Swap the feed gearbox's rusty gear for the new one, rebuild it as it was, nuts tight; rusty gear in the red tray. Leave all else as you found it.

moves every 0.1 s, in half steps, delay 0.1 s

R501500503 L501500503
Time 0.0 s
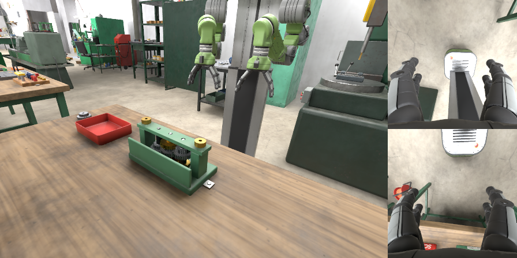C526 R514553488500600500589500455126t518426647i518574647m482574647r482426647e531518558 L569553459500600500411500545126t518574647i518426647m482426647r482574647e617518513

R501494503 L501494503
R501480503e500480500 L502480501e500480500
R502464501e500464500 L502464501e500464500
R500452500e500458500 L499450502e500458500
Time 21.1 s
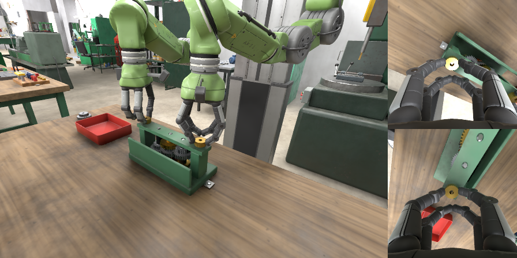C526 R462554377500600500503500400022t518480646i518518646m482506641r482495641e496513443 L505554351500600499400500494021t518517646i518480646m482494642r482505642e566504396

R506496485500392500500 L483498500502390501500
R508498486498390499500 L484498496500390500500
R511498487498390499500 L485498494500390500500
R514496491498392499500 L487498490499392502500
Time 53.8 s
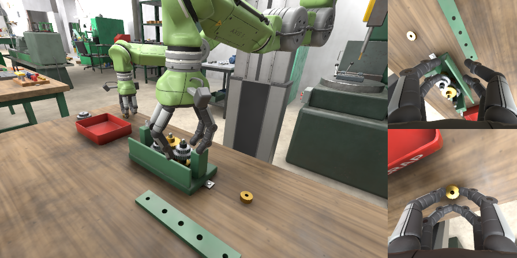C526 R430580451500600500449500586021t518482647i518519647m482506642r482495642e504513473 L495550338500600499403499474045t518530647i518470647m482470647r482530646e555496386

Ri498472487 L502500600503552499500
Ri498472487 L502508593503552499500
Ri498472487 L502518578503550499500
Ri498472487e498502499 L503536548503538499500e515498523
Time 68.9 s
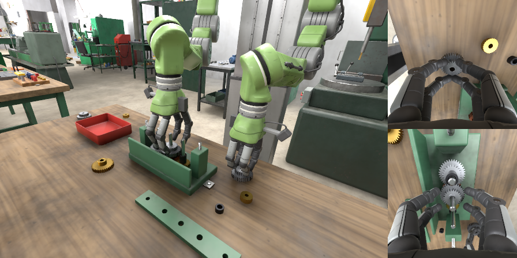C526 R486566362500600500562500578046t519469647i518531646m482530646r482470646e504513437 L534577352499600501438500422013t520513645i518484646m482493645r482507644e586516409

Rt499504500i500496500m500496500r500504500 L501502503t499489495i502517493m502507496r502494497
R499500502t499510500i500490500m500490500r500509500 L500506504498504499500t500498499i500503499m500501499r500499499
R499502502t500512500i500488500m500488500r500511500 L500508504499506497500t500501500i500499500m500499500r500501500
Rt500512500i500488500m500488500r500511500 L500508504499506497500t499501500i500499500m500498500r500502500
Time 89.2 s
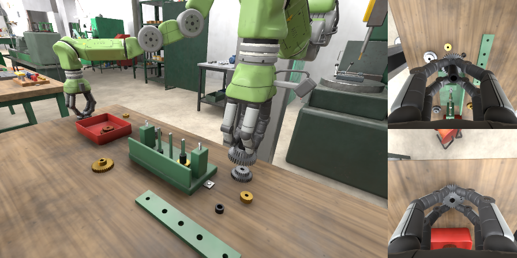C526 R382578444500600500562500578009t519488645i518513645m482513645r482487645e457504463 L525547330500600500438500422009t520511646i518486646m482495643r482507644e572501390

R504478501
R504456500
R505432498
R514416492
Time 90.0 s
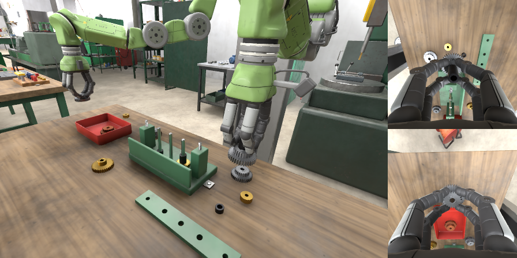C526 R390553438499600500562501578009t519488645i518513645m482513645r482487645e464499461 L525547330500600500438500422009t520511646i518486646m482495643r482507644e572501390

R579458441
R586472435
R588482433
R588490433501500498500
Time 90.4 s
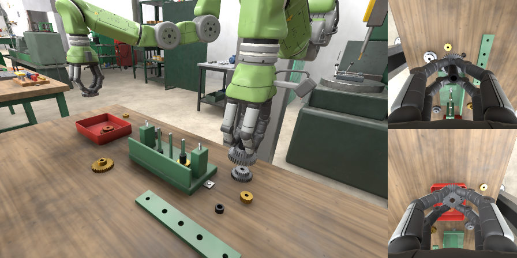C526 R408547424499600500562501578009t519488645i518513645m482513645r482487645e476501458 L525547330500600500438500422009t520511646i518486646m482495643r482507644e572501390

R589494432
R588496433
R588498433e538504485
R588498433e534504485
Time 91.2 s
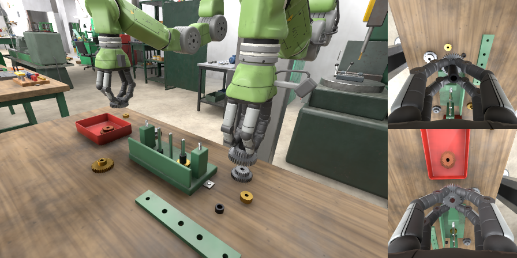C526 R445547394500600501562500578008t519488645i518513645m482513645r482487645e493504452 L525547330500600500438500422009t520511646i518486646m482495643r482507644e572501390

R586498435
R586498435
R586498435
R585496436
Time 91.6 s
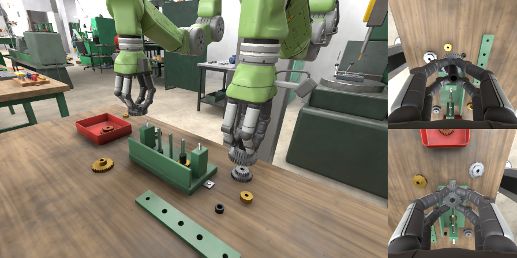C526 R464547379500600501562500578008t519488645i518513645m482513645r482487645e498505446 L525547330500600500438500422009t520511646i518486646m482495643r482507644e572501390

R585496436
R583498436
R579502441
R555510459
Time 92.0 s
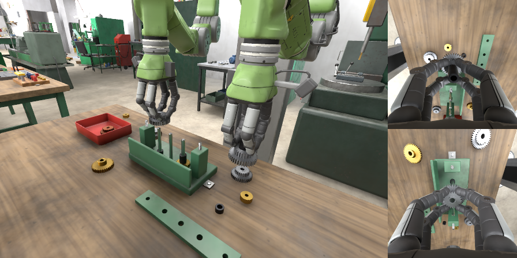C526 R482547365500600501562500578008t519488645i518513645m482513645r482487645e503505437 L525547330500600500438500422009t520511646i518486646m482495643r482507644e572501390

R530518479
R510512495
R501502503
hold
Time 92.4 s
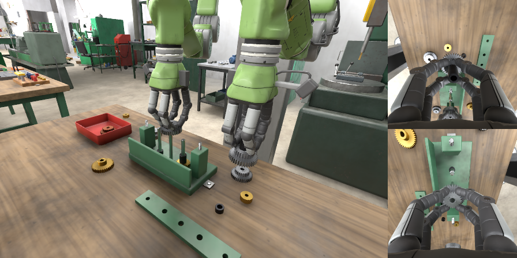C526 R486550362500600500562500578008t519488645i518513645m482513645r482487645e504506435 L525547330500600500438500422009t520511646i518486646m482495643r482507644e572501390

hold
hold
hold
hold
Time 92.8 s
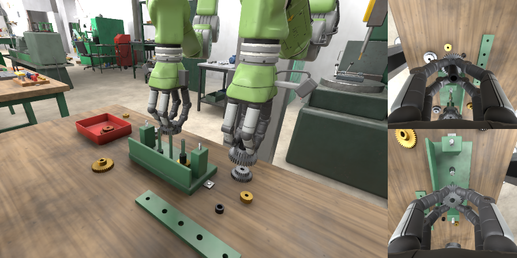C526 R486550362500600500562500578008t519488645i518513645m482513645r482487645e504506435 L525547330500600500438500422009t520511646i518486646m482495643r482507644e572501390

R498496506
hold
hold
hold
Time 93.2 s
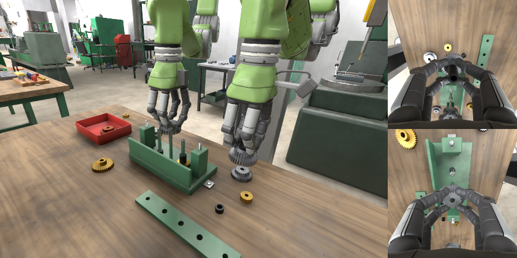C526 R485550362500600500562500578008t519488645i518513645m482513645r482487645e504506435 L525547330500600500438500422009t520511646i518486646m482495643r482507644e572501390

R501514503
R501532503
R501550503
R501562503
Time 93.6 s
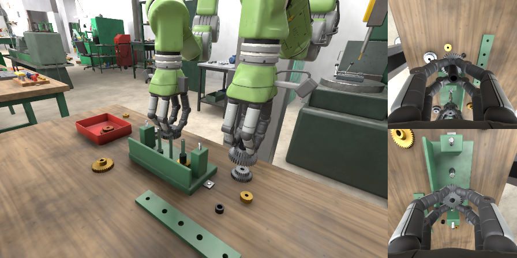C526 R485557362500600500562500578008t519488645i518513645m482512645r482487645e504510436 L525547330500600500438500422009t520511646i518486646m482495643r482507644e572501390

R502568501
R502566501
R501550503
R501530503
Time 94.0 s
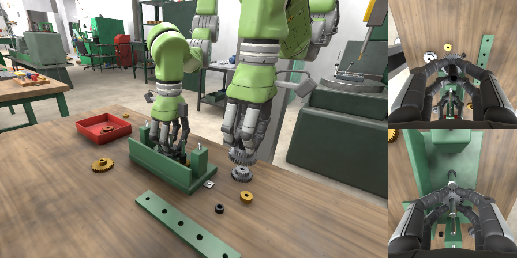C526 R485571362500600501562499578008t519488645i518513645m482512645r482488645e504515437 L525547330500600500438500422009t520511646i518486646m482495643r482507644e572501390

R501514503
Rt499514494i501478489m501477489r501522489
Ri501478489m501477489r501522489
Ri501478489m501478489r501522489
R502500501t499511495i501483492m501483492r501517492
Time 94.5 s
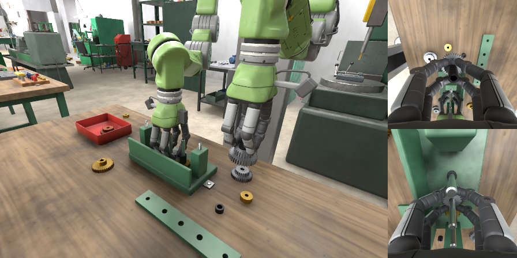C526 R486573362500600500562500578009t519488646i518513645m482512645r482487645e504516437 L525547330500600500438500422009t520511646i518486646m482495643r482507644e572501390

Rt500504499i500494498m500494498r500506498 L496496505
R501498503t500499500i500501500m500501500r500499500 L492496510
R501496503t500498500m500501500r500499500 L489498511
R502492501i500501500m500501500r500499500 L487498512
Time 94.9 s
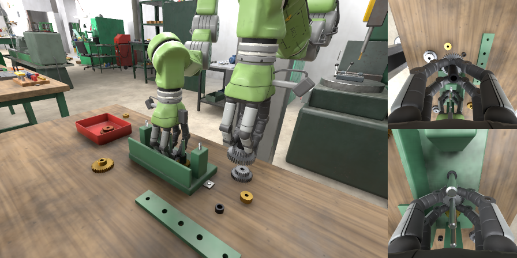C526 R486573362500600500562500578012t520487646i518515646m482514646r482486646e504516437 L524547331500600500438500422009t520511646i518486646m482495643r482507644e571501390

R501468503t500498500i500501500m500501500r500498500 L485496516
R501438503t499498499i500501499m500502499r500498499 L482496519
R501416503t499497500m500502500r500498500 L478496524
R500408506i500502500m500503500r500498500 L470496527
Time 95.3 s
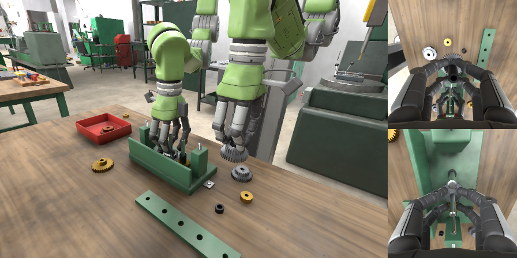C526 R486564362500600500562500578016t519484645i518516645m482516645r482484645e504512437 L520547334500600500438500422009t520511646i518486646m482495643r482507644e570501391

R492428521t500498501i500502501m500503501r500498501 L464496531
R483452538t500498501i500502501r500498501 L460496536
R469478568r500498501 L454496540
R461492590 L452496541
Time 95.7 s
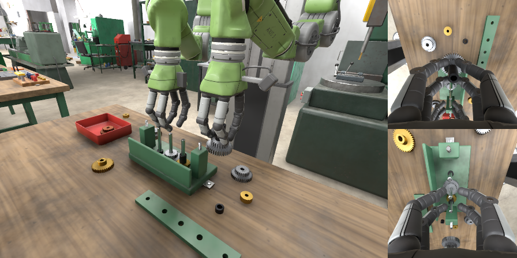C526 R483550368500600499562501578021t519482646i518518646m482519646r482482646e504508442 L512547341500600500438500422009t520511646i518486646m482495643r482507644e566502393

R457498599 L448496544
R456502601 L445496547
R459512600 L443494548
R459524595 L439496551
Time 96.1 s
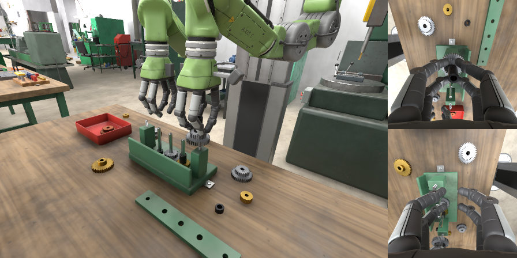C526 R474550389500600499562501578021t519481647i518519646m482519646r482481647e505511459 L500547351500600500438500422009t520511646i518486646m482495643r482507644e560502394

R464542582 L436498554
R472560566 L433498556
R483570545 L431498557
R492572525 L436502554
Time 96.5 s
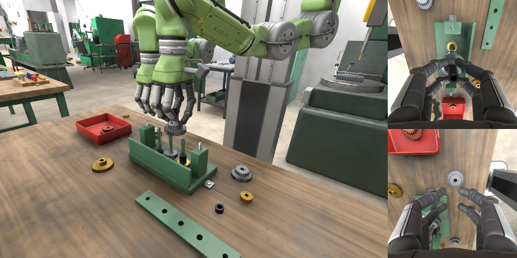C526 R466561405501600500562500578021t519481647i518519646m482519646r482481647e508516468 L485547362501600500438500422009t520511646i518486646m482495643r482507644e551501396

R498552512 L457510539
R500526504 L479518520
R502508501 L495512507
hold
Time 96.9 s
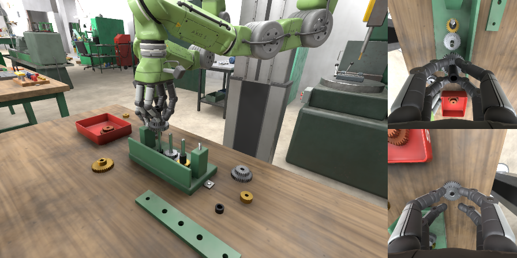C526 R465571407500600500562500578022t519481647i518519646m482519646r482481647e509520470 L476550369501600500438500422009t520511646i518486646m482495643r482507644e547502398

hold
hold
hold
hold
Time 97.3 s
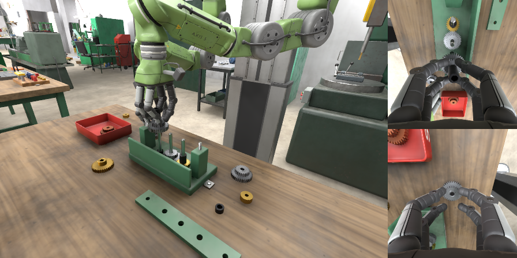C526 R465571407500600500562500578022t519481647i518519646m482519646r482481647e509520470 L476550369500600500438500422009t520511646i518486646m482495643r482507644e547502398

R504498500
hold
hold
hold
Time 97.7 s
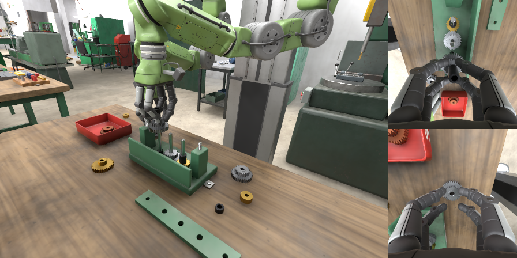C526 R465571407500600500562500578022t519481647i518519646m482519646r482481647e509520470 L476550369500600500438500422009t520511646i518486646m482495643r482507644e547502398

R502518501 L502512501
R502536501 L502528501
R503536499 L502550501
R501524498 L501556498
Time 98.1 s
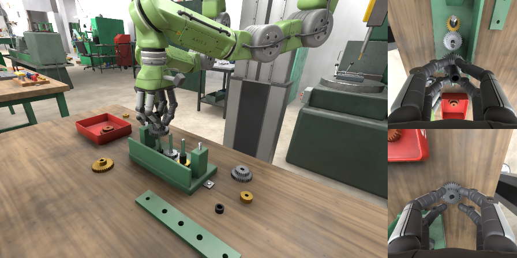C526 R466577407500600500562500578022t519481647i518519646m482519646r482481647e509522470 L477556370500600500438500422009t520511645i518485646m482494644r482506644e547505398

R502512501 L501562498
L503558499
L503544499
R502500501 L503528499
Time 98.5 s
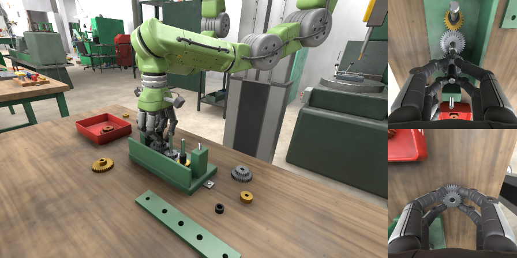C526 R465578407500600500562500578022t519481647i518519646m482519646r482481647e510522470 L476568370500600500438500422009t520510645i518485647m482494644r482506644e548509398

L503516499
hold
Lt498491496i500518492m500509495r500491495
Lm500510495
